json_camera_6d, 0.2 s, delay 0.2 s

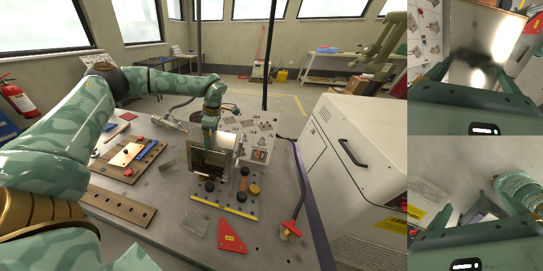R 505 400 61, -1 80 59, -85 31 -43, 110. L 32 12 572, 0 80 60, -32 57 -76, 103. Base. Head 33 37. Camera 608, 0 -80 -60
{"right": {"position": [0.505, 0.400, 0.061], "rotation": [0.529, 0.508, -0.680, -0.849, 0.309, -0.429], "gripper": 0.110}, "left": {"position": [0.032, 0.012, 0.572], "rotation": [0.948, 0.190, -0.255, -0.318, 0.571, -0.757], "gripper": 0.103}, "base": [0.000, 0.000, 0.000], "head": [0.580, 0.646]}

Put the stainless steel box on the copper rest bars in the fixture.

{"right": {"position": [0.505, 0.400, 0.060], "rotation": [0.528, 0.509, -0.679, -0.849, 0.310, -0.428], "gripper": 0.110}, "left": {"position": [0.096, 0.026, 0.553], "rotation": [0.947, 0.151, -0.284, -0.318, 0.573, -0.755], "gripper": 0.093}, "base": [0.000, 0.000, 0.000], "head": [0.580, 0.646]}
